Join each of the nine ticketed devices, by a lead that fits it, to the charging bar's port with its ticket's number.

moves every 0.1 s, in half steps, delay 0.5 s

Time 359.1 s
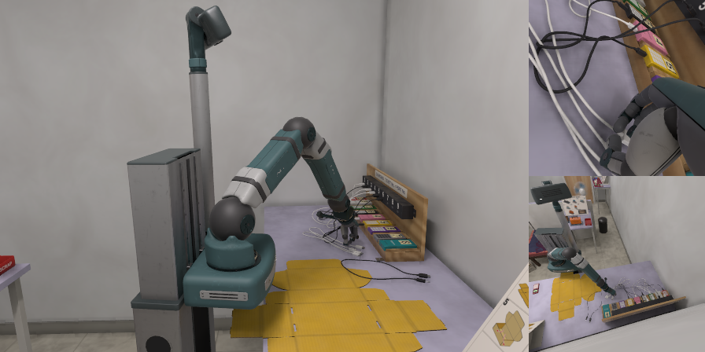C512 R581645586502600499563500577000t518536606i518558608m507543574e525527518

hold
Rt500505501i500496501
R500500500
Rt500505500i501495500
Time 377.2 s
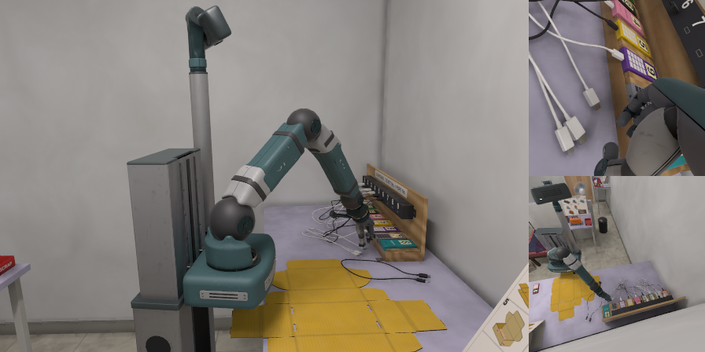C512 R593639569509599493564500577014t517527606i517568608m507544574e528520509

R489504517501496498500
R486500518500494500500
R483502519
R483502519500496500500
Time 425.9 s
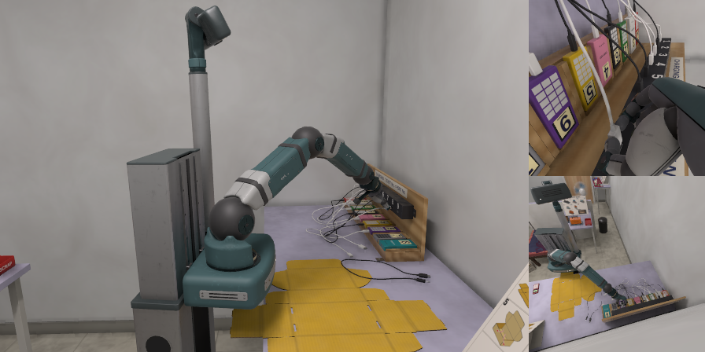C512 R622612601568573495503503600005t518533607i518560607m507545562e532534518

R513500501
R517500501
hold
hold
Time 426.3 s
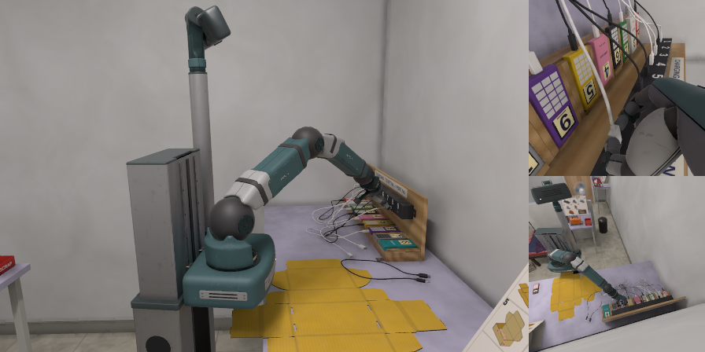C512 R623612601568573495503504600005t518533607i519560607m507545562e532534518

hold
hold
hold
hold
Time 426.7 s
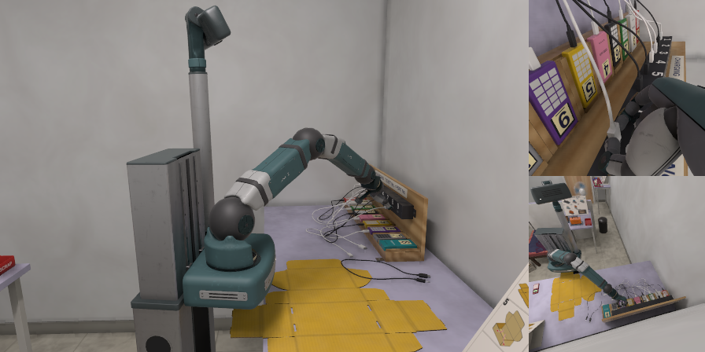C512 R624611601569573495503504600005t518533607i519560607m507545562e532535518

R503500499t500518489i503482489
R501500498t500506497i501494497
Rt500499500i500501500
R498502499501500498500t501496501i500503500
R493502501503494486500t500495501i500504500
R485502500505486472500t500496500
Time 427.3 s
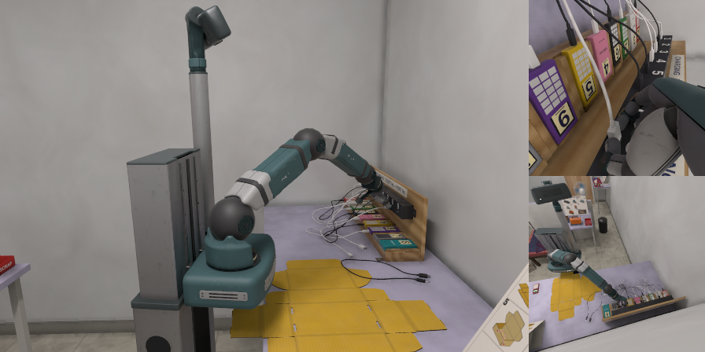C512 R624611601569573495504504600005t517533607i519560607m507545562e533535518

R477504499507482457500i499502500m500499503
R474504500508480449500t500500499m500499506
R477504499506484453500i499501500m500500507
R481502499504488465500m500500506
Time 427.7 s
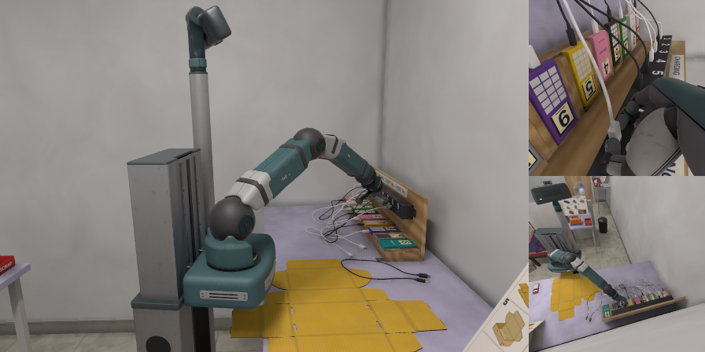C512 R624612601569572495503504600007t517532607i519562608m507545562e532535518

R489500500502494479500m500500506
hold
hold
hold
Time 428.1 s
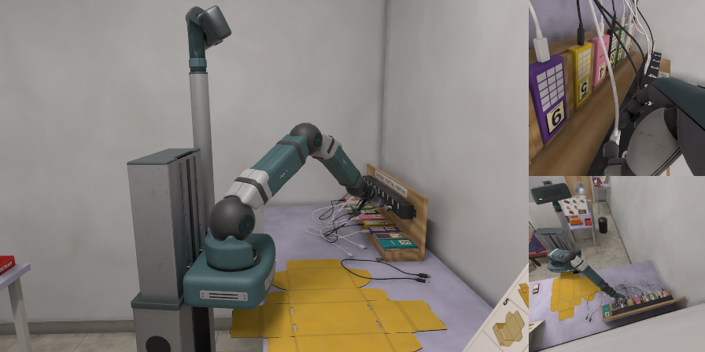C512 R621611601586550507492500600012t517528607i518565608m507544565e530531517

Rt500505500i500495500
hold
Ri500495500
Rt500502500i500495500
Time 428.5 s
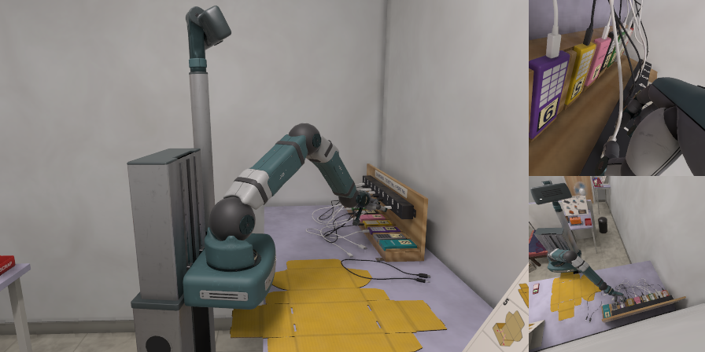C512 R618611602593534513486500599011t517528606i518566608m507544573e529531518

Ri501495500
Rt500502500i501495500
Rt500503500i501495500
Rt500503500i500495500
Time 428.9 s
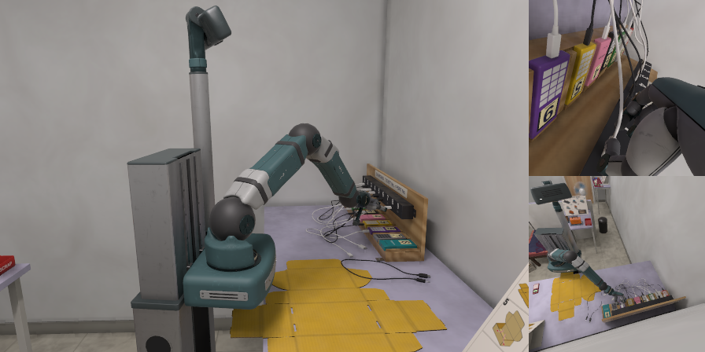C512 R618611602593534513486500599006t517532606i518562608m507544574e529531518

Rt500503500i500495500
Rt500503500i500495499
R504500500t500504500i501495499
R513500499500502500500t500505499
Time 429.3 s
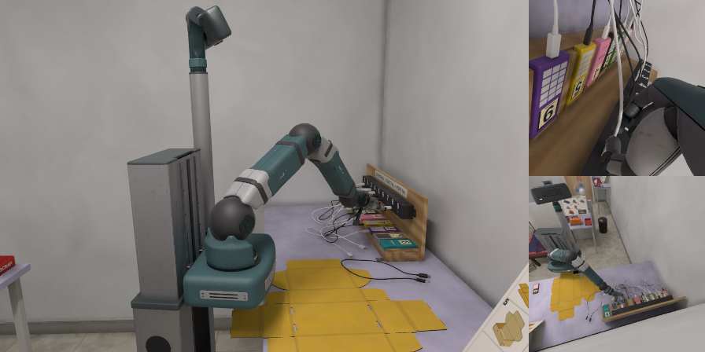C512 R618611602593534513486500599000t517534607i519556608m507544574e529531518

R520500498t500502498i500498498
R527500498500502500500t500507496i501493496m500500498
R530498500500504500500t501511494i502490494m500500497
R535496499t501513494i502489494m500500497
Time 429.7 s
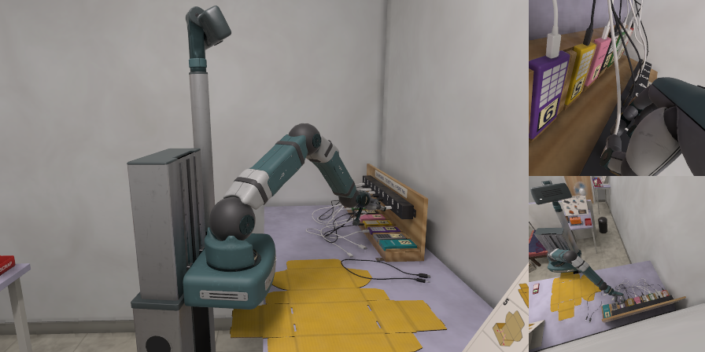C512 R618611602593534513486500599000t518537607i519551608m507544574e529531518

R532498500t501512495m500500497
Rm500500497
Rm500500497
R526502504m500500497
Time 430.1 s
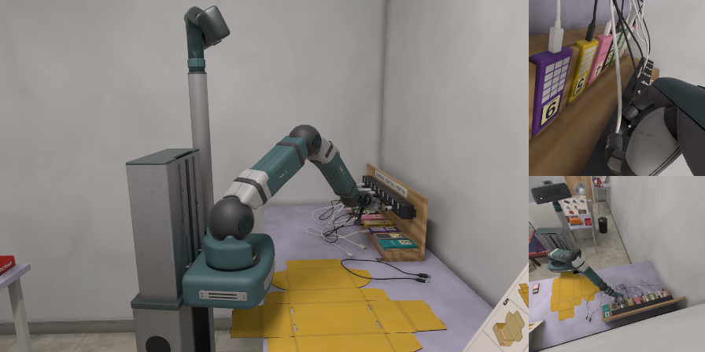C512 R621611601593534512488500599000t518538605i519551606m507544573e530532518

Rm500500497
R524502504t500508498i501491498m500500499
R521502502t499500503i499501502m500500503
R516502502t499492502i498511504m499500506
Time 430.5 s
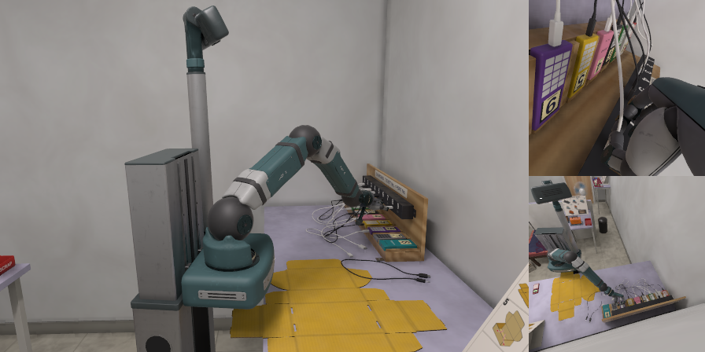C512 R621611601593534511488500599000t519539603i520551604m507544569e531533518

R512500503t499487505i498515504m499500507
R507500505t498484505i497515505
R501500507t498484506i497515506
R493490506501500503500t499495502i497511506m500500501
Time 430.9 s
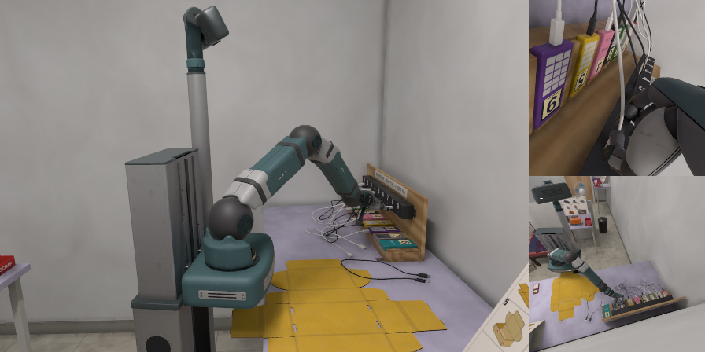C512 R622611600593534511488500599000t519540602i520552603m507544566e531533518

R489472506501500509500t500501500i497510506
R481460505499502523500i499502502
R470456505496508542500i500496499
R468460504496512548500i501494498
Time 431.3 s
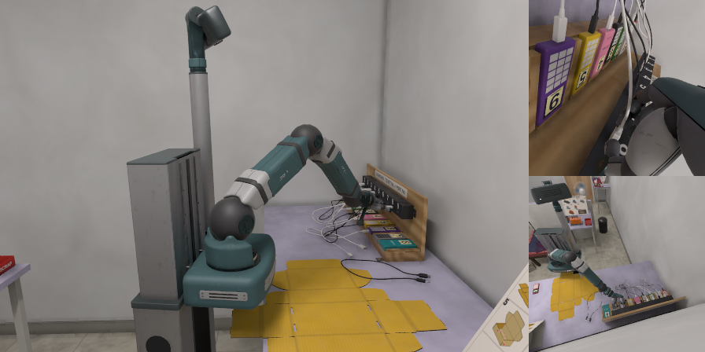C512 R622611599593534511489500599011t517528606i518564604m506544573e531532517

R476470501496512542500
R486480498498510527500
R494490500499504513500
R501498498
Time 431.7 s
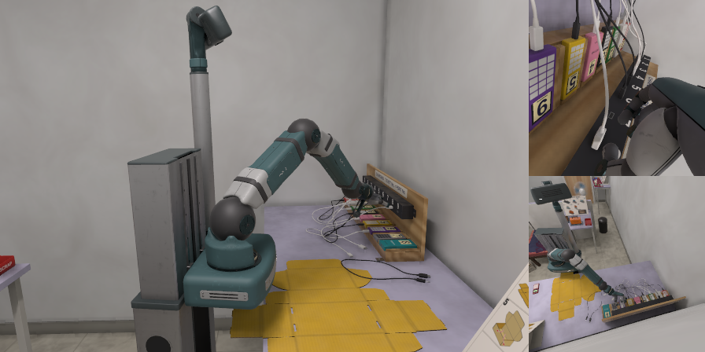C512 R619605600589545509490499600018t517526607i516573610m506544574e528528516

R503500499
R501500498500500500500
R496498494502504505500t500498500i500501500
R490494483505510513500
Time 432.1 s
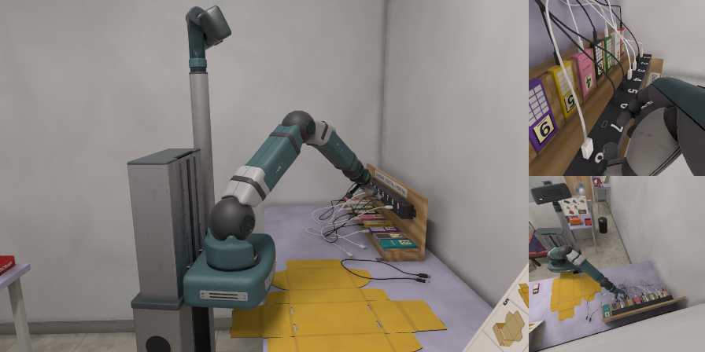C512 R613600601575567502497499600015t517526607i517568608m506544574e524522514

R483492467507518525500
R474496453510526534500
R467506448512532539500
R466522445513536542500
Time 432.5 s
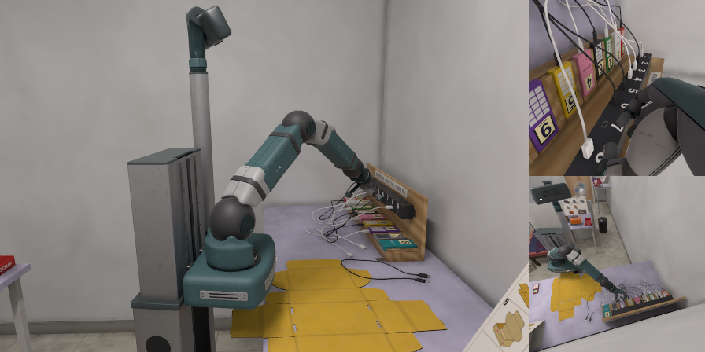C512 R613601600574568502498500600015t517526607i517568608m506544574e524522514

R468542446512538539500
R470562447511536537500
R471578454509532532500
R475588462508530529500
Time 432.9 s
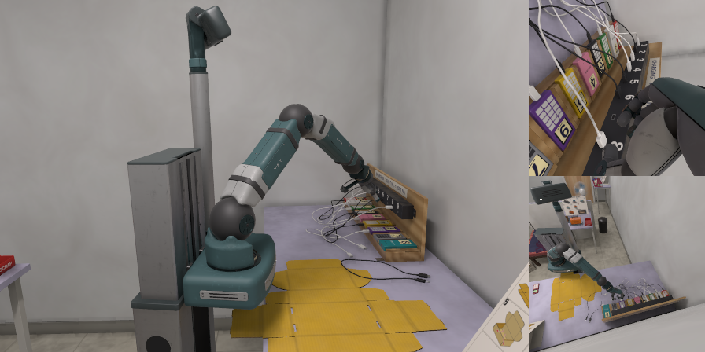C512 R608600593559581497514494599017t517525607i517569608m506544574e522517510

R480590466505526524500
R481588466504524521500
R484574472506522518500
R487554479504516512500
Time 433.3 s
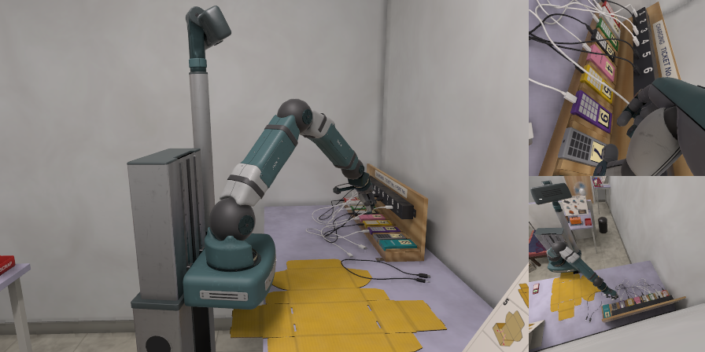C512 R600611581532595493542493591017t517525607i517569608m506544574e521514506

R492532488501508507500
R496512494
hold
R500498500500500500500
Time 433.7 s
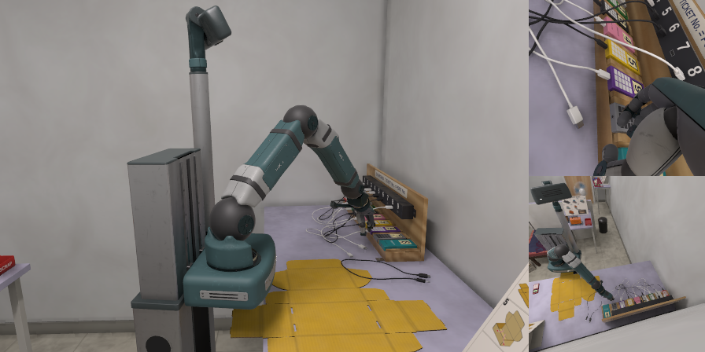C512 R595630574513599493560498580017t517525607i517569608m506544574e525518508

hold
R501504509
R503510525500498500500
R503516545500494500500
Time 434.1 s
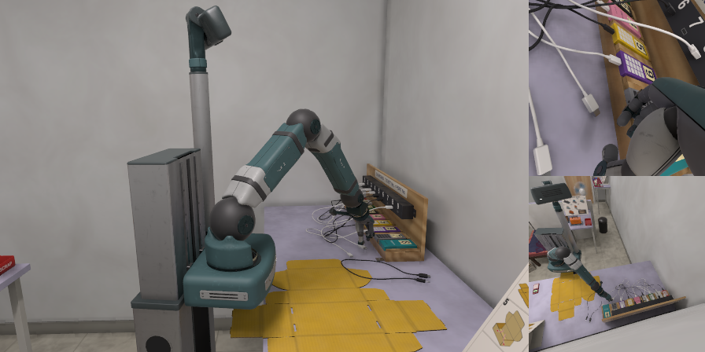C512 R593636572508599493564500577017t517525607i517569608m506544574e527521509

R505522562500492500500
R503530562500494500500
R502536548500494500500
R499536528
R499534513
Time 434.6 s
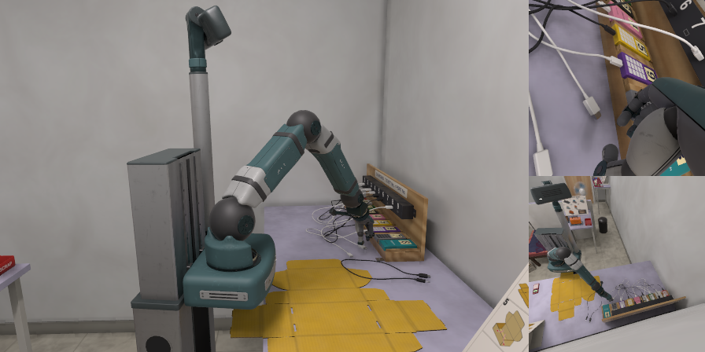C512 R593637574508599494564500577017t517525607i517569608m506544574e528522511

R498524504
R498512499
hold
hold
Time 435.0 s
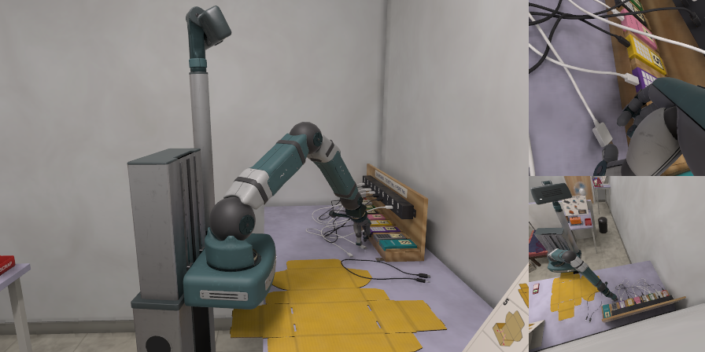C512 R594644586508599493560501580017t517525607i517569608m506544574e530531517

hold
Rt501505500i501495500
R498500499
hold
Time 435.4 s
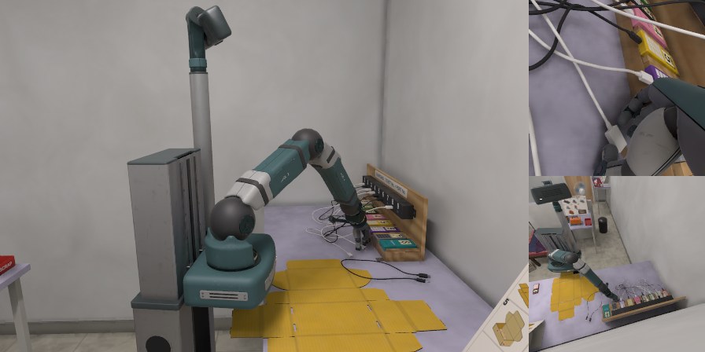C512 R594649588508599494559500581017t517525607i517569608m506544574e531535519

Rt500502500i500495501
hold
Rt499497500i500495500
Ri501495500
Ri501495500
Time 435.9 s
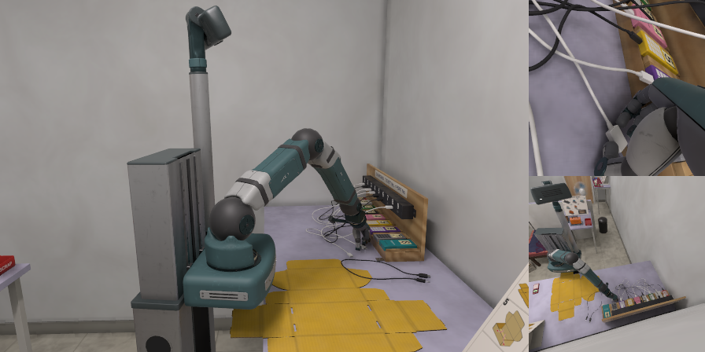C512 R594649588508599494559500581011t518528607i518565607m506544574e531535519

Ri501495500
Ri500497500
Rt500505498i500497498m500500499
Rt501510496i501493495m500500497
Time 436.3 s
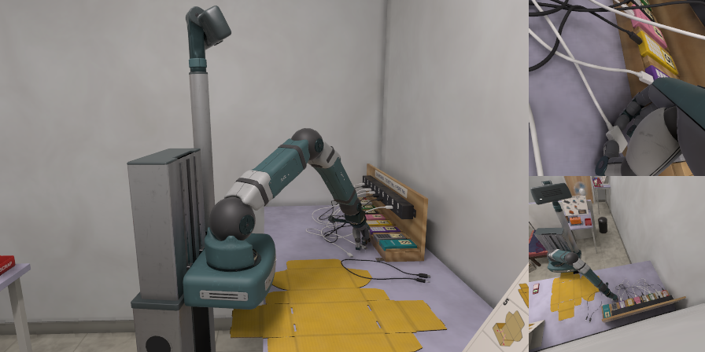C512 R594649588508599494559500581009t517528607i518561608m506544574e531535519

Rt502513495i502490494
Rt501511495m500500497
Ri502489494m500500497
Rm500500497
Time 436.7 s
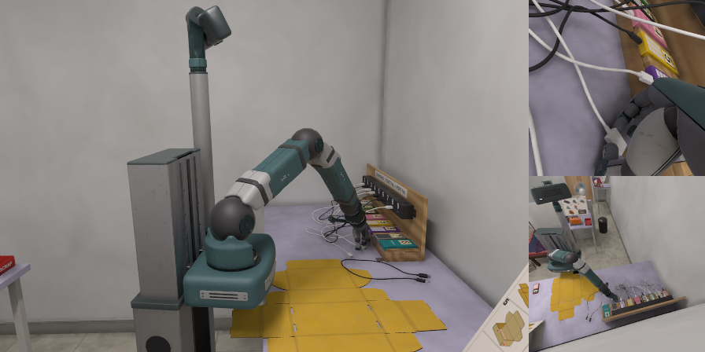C512 R594649588508599494559500581009t517526607i519557608m506544574e531535519

Rm500500497
hold
Rm500500497
R502502501497494497500
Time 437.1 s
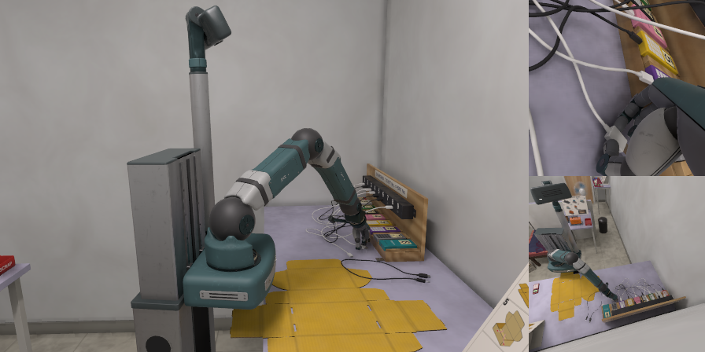C512 R594648587508599494559500581006t518531607i519558608m506544570e531535519

R502502501494482489500m500500497
R500502500489470480500
R497502501487462473500
R497502501487458469500m500501499
R498504499487458464500
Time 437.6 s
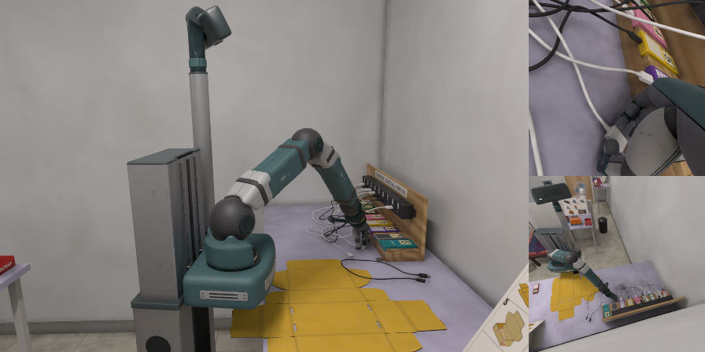C512 R594648587508599494559500581005t518531607i518558608m506544567e531535519

R501504498490460461500
R499504497491462459500
R499504497494466456500
R498504499497468454500
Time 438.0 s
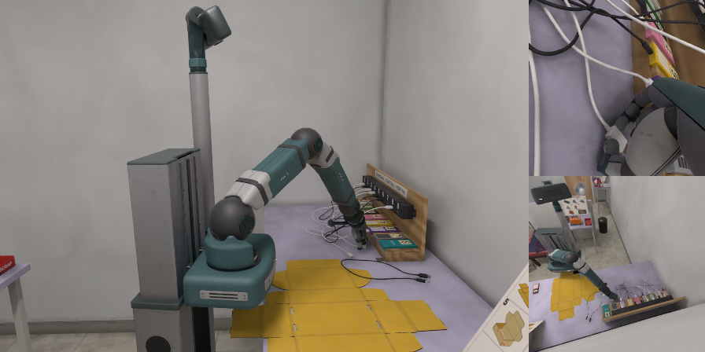C512 R594648588523597490542499591005t518531607i518559608m506544564e530535520

R498506499499472456500
R499506497498480462500
R501504498499488476500
R501504498500494489500
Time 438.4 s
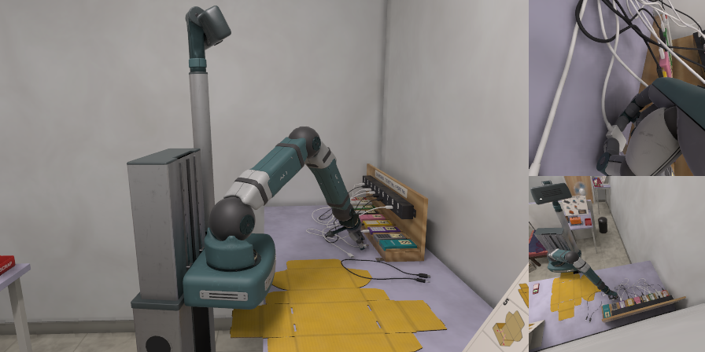C512 R595648588551585493514499599006t518532607i518559608m506545563e529534520

hold
Rt499507495i503487492
hold
Rt500504498i501493496
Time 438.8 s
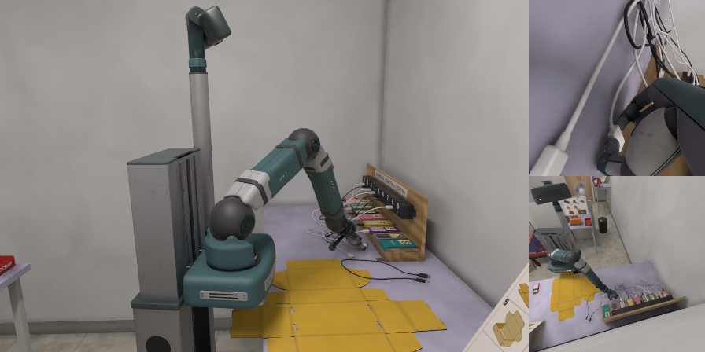C512 R596647588575566504494500600005t518532607i518559609m506545563e529535522

Rt501500500i498499500
Rt501497500i498502500
Ri499503500
hold
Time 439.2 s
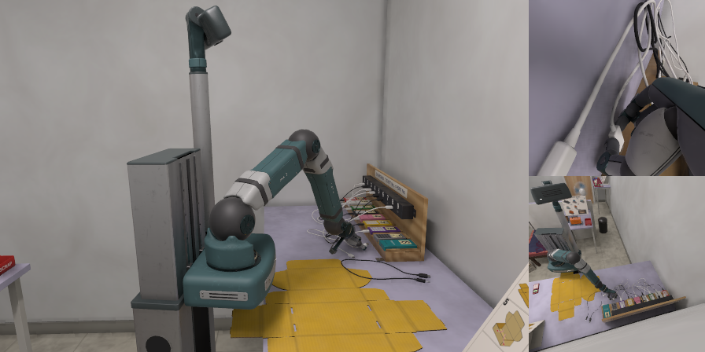C512 R596647588578562506492500600005t518532607i519559609m506545563e529536522

hold
Ri499501501
R501502498500500500500
Ri498501501
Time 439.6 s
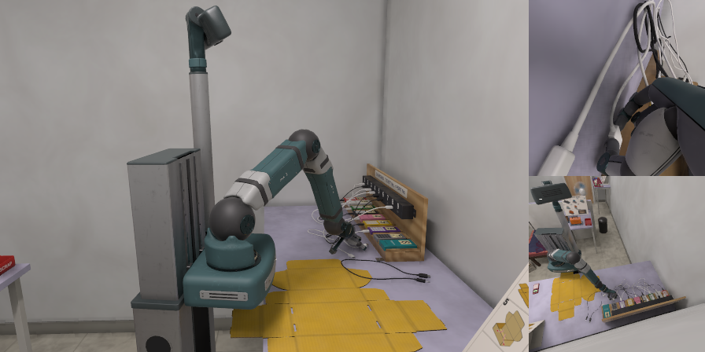C512 R596647588578562506492500600006t518531607i519559608m506545563e529536522

hold
hold
Rt500505500i501494499m500499511
R500500500
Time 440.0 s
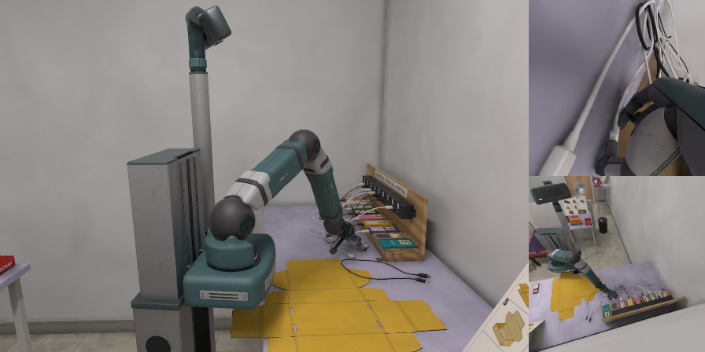C512 R596647588578562506492500600009t518529606i519561608m506545563e529536522

Rt500502500i500498499
Rt501507497i502493496m500500502
Rt502513493i503488492m500500497
hold
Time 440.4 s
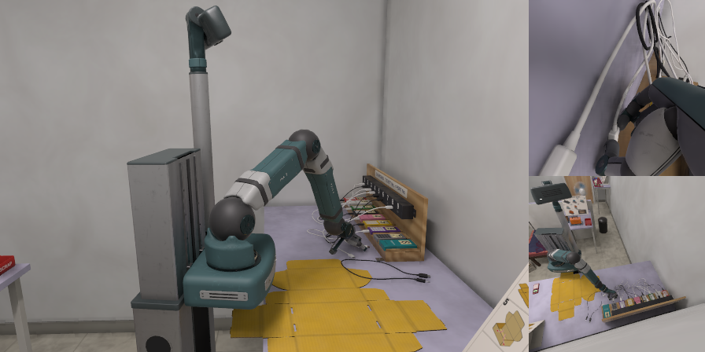C512 R596647588578562506492500600009t518529606i518562609m506545563e529536522

R500498500t501510495i501490495m500500497
R498480499t501512494i500488494m500500497
R500454500i500489494m500500497
R500424500t501508496i500492496m500500497
